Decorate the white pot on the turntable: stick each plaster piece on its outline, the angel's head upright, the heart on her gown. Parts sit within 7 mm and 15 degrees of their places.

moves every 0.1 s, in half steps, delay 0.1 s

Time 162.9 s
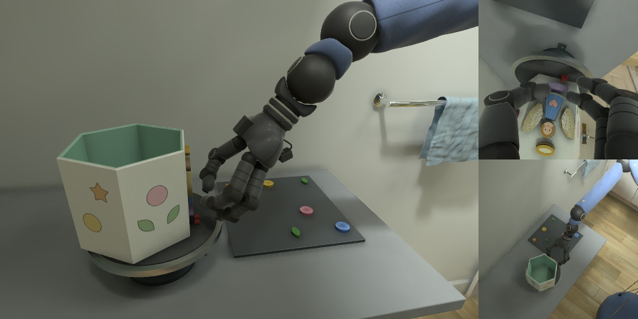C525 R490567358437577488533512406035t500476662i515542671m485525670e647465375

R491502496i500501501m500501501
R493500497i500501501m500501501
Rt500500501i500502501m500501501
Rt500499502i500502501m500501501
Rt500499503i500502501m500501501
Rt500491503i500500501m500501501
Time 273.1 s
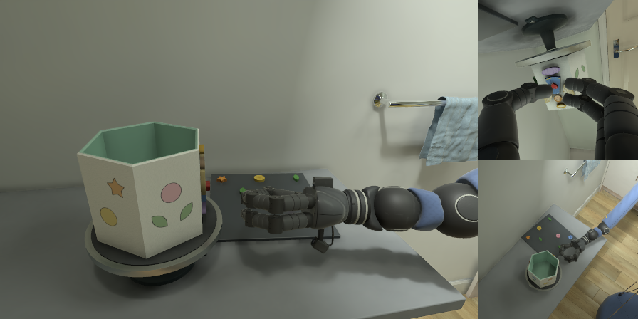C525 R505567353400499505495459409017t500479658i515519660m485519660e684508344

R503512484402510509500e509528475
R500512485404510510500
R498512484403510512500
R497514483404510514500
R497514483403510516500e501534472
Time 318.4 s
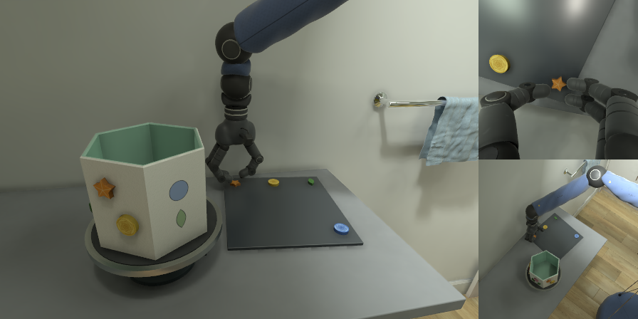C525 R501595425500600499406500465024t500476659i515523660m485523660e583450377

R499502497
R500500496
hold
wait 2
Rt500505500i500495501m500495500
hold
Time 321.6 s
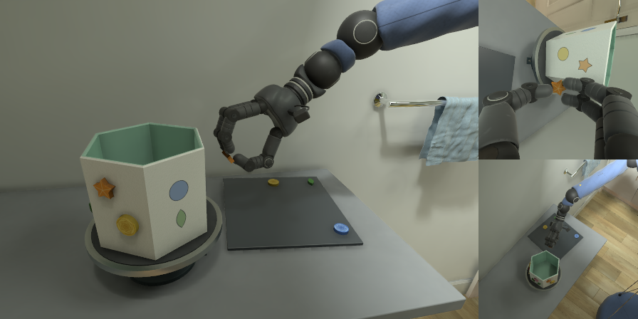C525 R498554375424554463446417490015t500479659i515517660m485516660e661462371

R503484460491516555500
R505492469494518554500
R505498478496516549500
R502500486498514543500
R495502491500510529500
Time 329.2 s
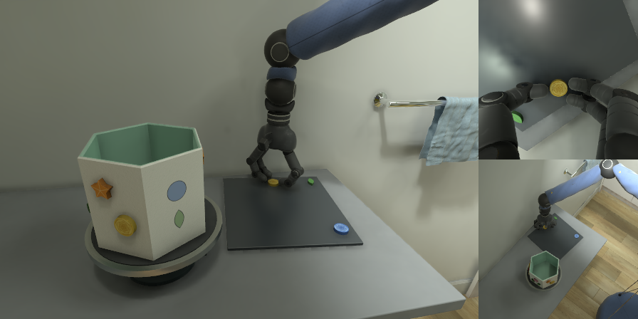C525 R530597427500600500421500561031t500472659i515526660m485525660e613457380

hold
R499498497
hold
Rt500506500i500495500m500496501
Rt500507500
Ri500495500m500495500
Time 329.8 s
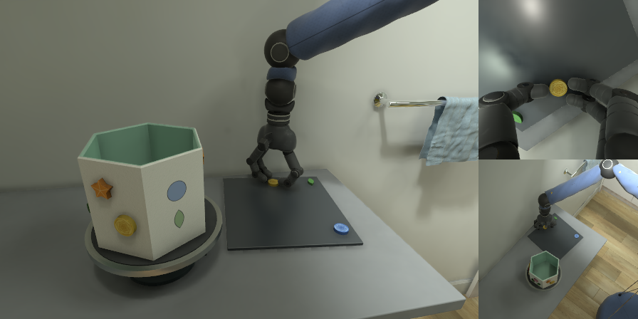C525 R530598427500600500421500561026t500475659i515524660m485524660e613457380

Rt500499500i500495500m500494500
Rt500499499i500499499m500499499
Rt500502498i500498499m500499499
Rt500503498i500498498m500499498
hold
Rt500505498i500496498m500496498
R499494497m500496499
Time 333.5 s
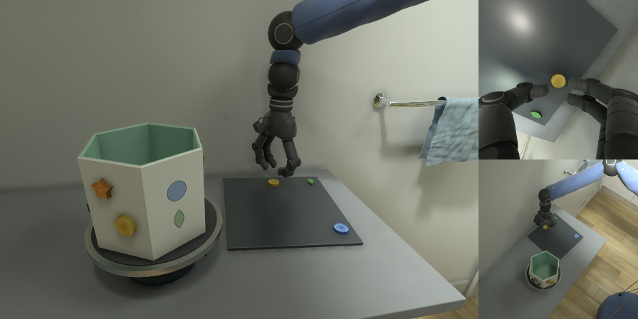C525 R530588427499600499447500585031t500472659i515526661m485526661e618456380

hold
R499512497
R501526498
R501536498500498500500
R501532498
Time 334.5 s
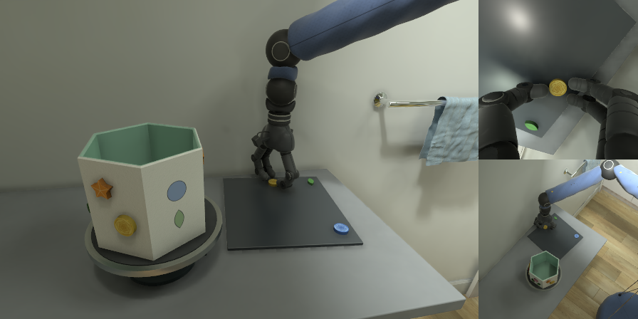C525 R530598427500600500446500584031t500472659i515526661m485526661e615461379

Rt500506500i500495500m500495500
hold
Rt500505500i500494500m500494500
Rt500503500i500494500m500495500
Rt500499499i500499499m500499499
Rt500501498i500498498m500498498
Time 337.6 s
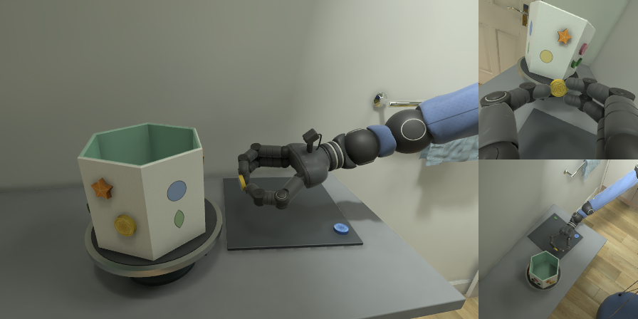C525 R505567370404516476472475593021t500477659i515521660m485520660e678492356

R470482449496502518500e485540489
R476490470e485520500
R484496486e488510501
hold
hold
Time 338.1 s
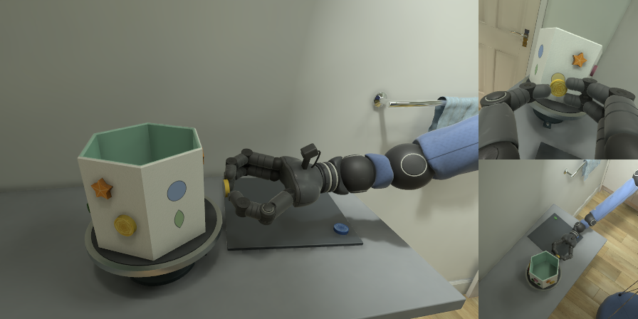C525 R498563358403500476477474594021t500477659i515521660m485520660e675502353

R499498497
hold
hold
hold
R483498495
R467498490499500502500
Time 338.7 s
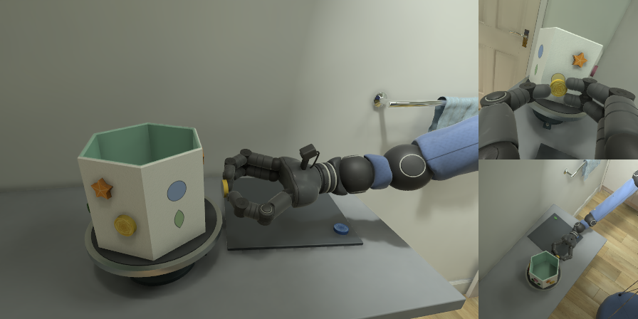C525 R498563358403500476477474594021t500477659i515521660m485520660e674502353

R460498487
R465498489
R475496491
R485496494
R491496496
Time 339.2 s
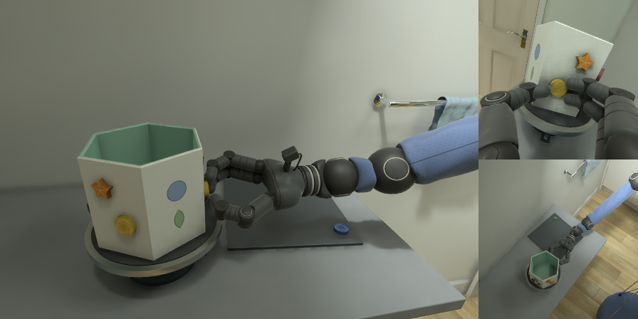C525 R489563356403499476477474594021t500477659i515521660m485520660e668506354

R491498496
hold
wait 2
Rt500502499i500498499m500498499
Rt500499500i500499500m500499500
Rt500498500i500502500m500502500
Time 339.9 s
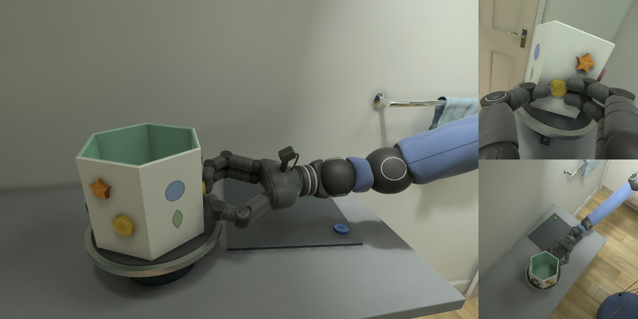C525 R488563356403499476477474594022t500476658i515521661m485520660e667507354

Rt500497500i500503500m500503500
Rt500499500
Rm500502500
R511496500
R529498504e521488498
R548504500496508498500e541490486
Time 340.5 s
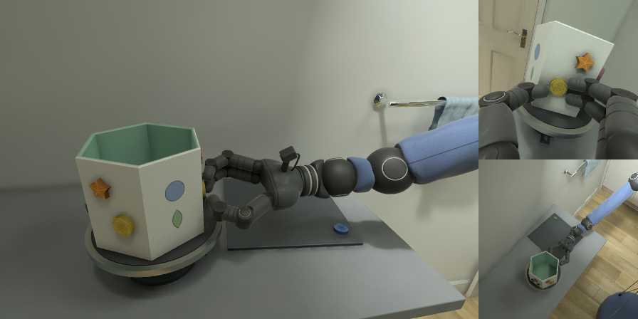C525 R490563357403499477478474594026t500475658i515524661m485523660e668506354

R560516487487522499500e561504466
R559532471481534498500
R547546462477544498500
R522556460476546500500
R492564464475546502500
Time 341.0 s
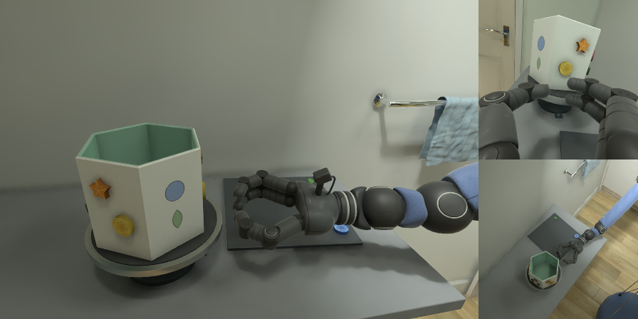C525 R503571352400500502502489599026t500475658i515524661m485524660e681509345

R469554475481536504500
R458532492489520504500
R462510507497504501500e466522502
R474500519500494500500e479494519
R488496532500484500500e492472529
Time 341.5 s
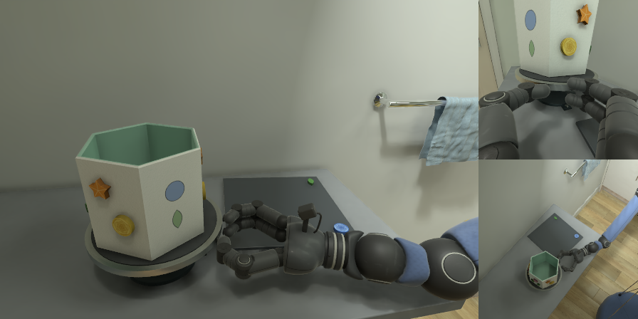C525 R496581351402499521521500598026t500475658i515524661m485524660e675526336

R497498547500470500500
R494496563501460498500
R487496573501456498500t500499502
R477496573501454498500t500499503
R467496569501452498500e414468560
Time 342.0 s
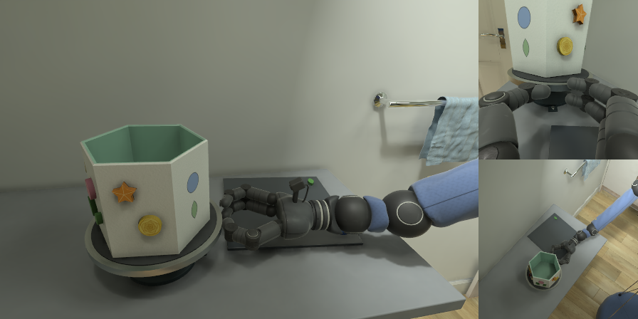C525 R495581364400499491491500600025t500476657i515524661m485524660e671517346

R462496562501454498500t500498504e400474558
R458496551501460498500e393482549
R466494537501468498500t500497504e408488536
R480492526500480500500e435490524
R500486520500490500500t500496503e470492513
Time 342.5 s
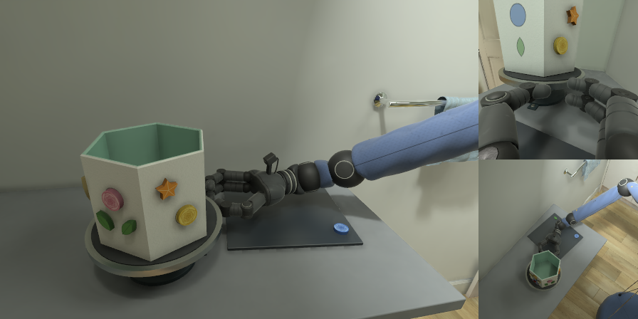C525 R488581378410499456456500590025t500476659i515524661m485524660e648510359

R522480519
R546468514t500500499
R566454505501504498500t500501498
R570444496500502500500t500502498
R562446488500496500500
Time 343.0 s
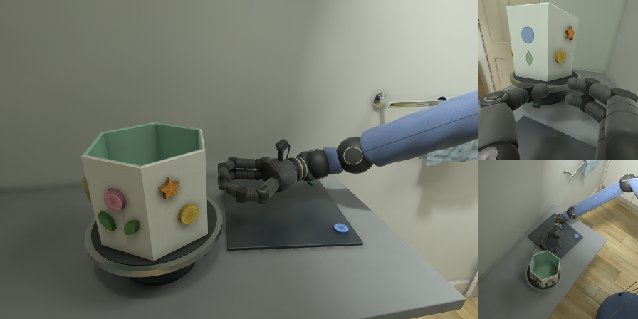C525 R499574382411500455455500589027t500474660i515524661m485524660e653505361

R544458485500490500500
R525472487
R512486492500494500500
R504492495
hold
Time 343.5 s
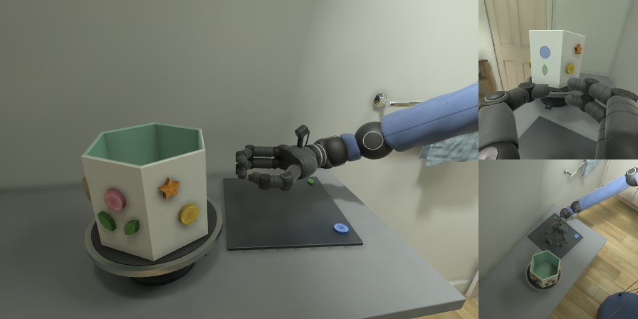C525 R507566380413500451451500587026t500475659i515524661m485524660e663497361

hold
hold
R502496496503500493500t500498500i500502500m500502500
R505496498505500483500
R518502495509502469500
R535512491516500454500e530418516
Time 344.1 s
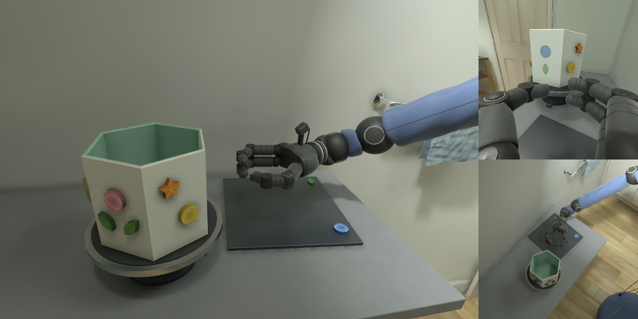C525 R508566380413505451451501587029t500474659i515525661m485525660e664493362

R561522485526498446500e539416511
R586530483533492440500e540424504
R604538483537488440500
R609538487539484441500
R608538489543480442500
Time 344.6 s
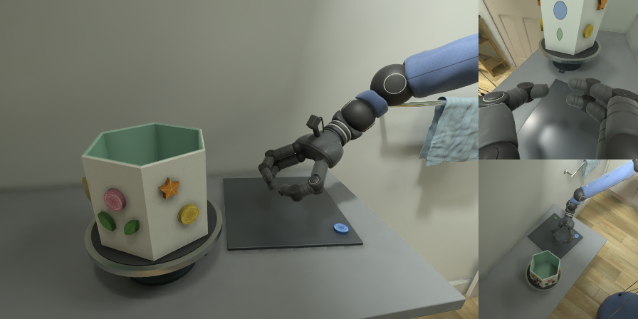C525 R525575377427553456450504587030t500473659i515526661m485525661e675474364

R606536492545478443500
R596530495546474446500e476444520
R585524496545472448500i500500499e461452524
R565518496546470450500e441462531
R547512497544470454500e426468535
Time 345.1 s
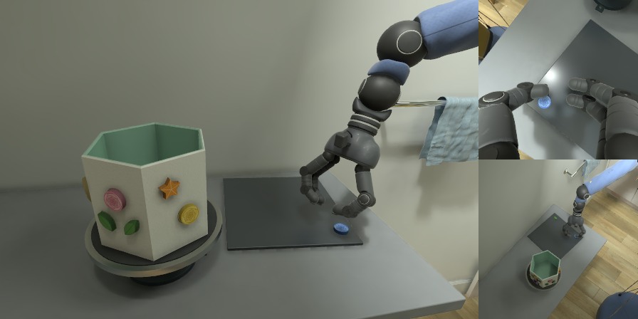C525 R553585376468591476436498576030t500473659i515526660m485525661e674458367

R525504498537474462500e422480533
R510500498528480471500e424490528
R499502497516488483500
R497508497506494492500
R497506497
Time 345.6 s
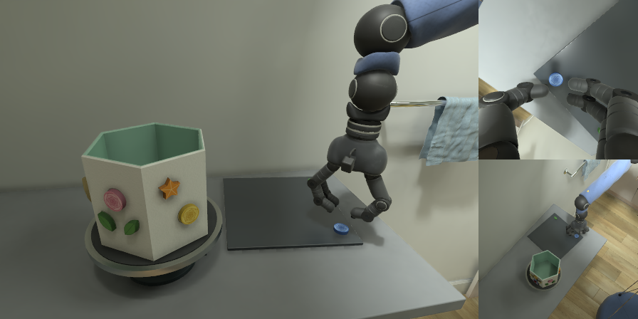C525 R561588376498600500421498562030t500473659i515525660m485525661e659453373

R497502497
hold
hold
hold
hold
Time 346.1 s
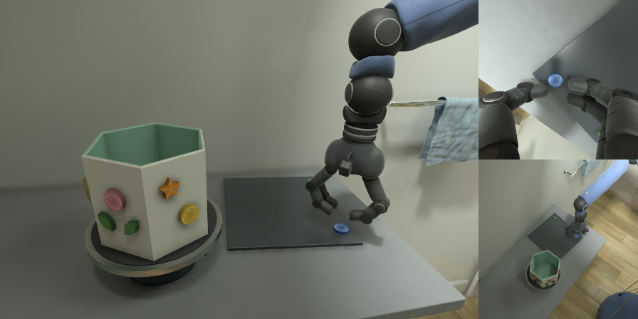C525 R560589376499600500421499561030t500473659i515525660m485525661e657453374

R503512493
R507526490501502498500
R506534492
R502530495
R500522496
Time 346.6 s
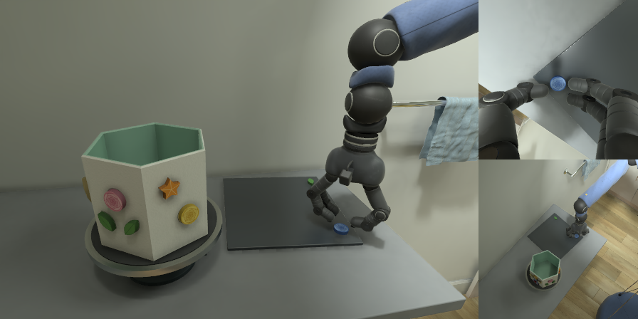C525 R561594375500600500421500562030t500473659i515525660m485525661e656456374

R500512496
R499504497
hold
hold
hold
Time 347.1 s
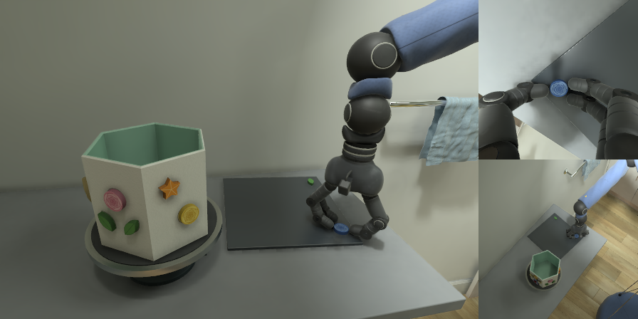C525 R562598375500600500421500562030t500473659i515525660m485525661e656458374

Rt500505499i500495500m500494499
hold
Rt500505500
Ri500495500m500495500
Rt500499500i500499500m500499500
Rt500501499i500498499m500498499
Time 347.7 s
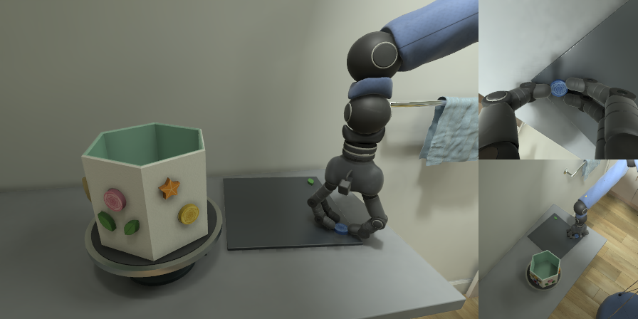C525 R562598375500600500421500562021t500477659i515521661m485520661e656458374

Rt500503497i500497498m500497498
hold
Rt500505498i500495498m500495498
R499496497
R499492497
R499488497
R501478498499500502500
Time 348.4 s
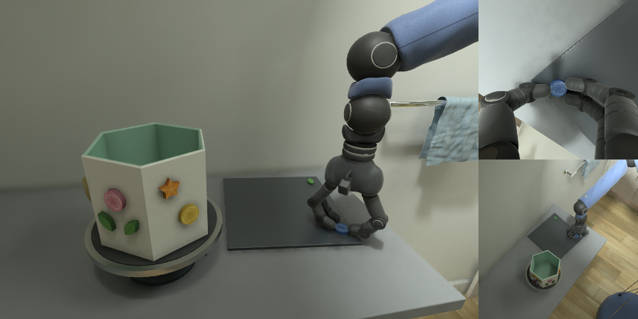C525 R562597375500600500421500562021t500476659i515520660m485520660e656458374

R501468498497500503500e517482497
R495460496492496514500
R487456490482490531500
R469452482476484549500
R445442476476482559500
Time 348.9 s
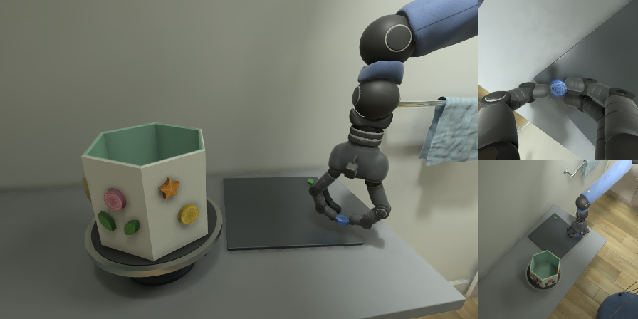C525 R560590374489599494420495559021t500476659i515520660m485520660e666455370

R423436472479484563500e576512461
R406432469483486563500e555514470
R398434468489486563500
R397438470494488563500
R399440471498492563500
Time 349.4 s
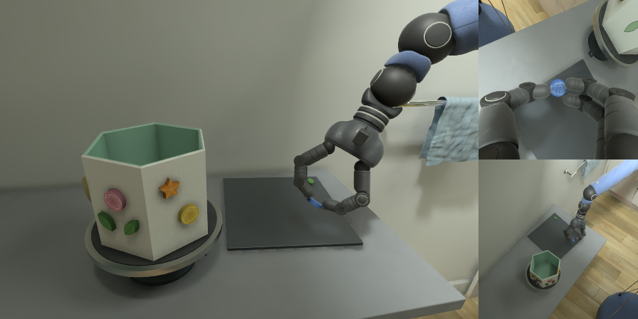C525 R539574367444579474422462550021t500476659i515520660m485520660e682458362

R397440472504494565500e507548488
R396442474509496568500e498558490
R399446475515498570500e488570493
R415458480519502570500e483582490
R432468485525508568500e480590487
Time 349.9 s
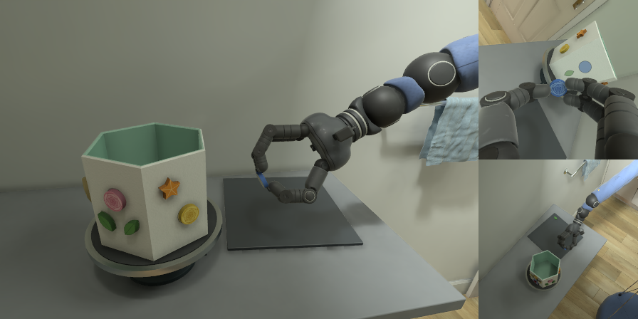C525 R512558361412540473452423542021t500476659i515520660m485520660e683471360

R455478489524510559500
R475490491523510547500
R487496494516508533500
R490500493
R489498495
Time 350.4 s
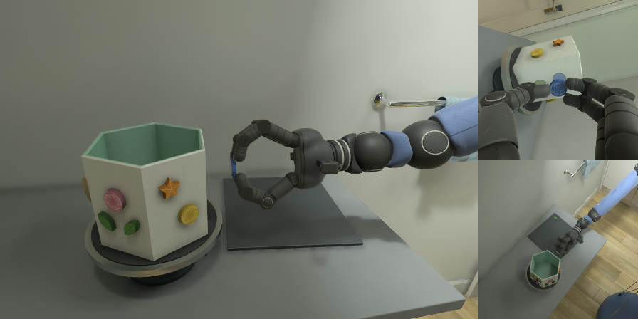C525 R501552359402502482493404526021t500476659i515520660m485520660e678489357

R491498496
hold
hold
hold
R482498496502502501500
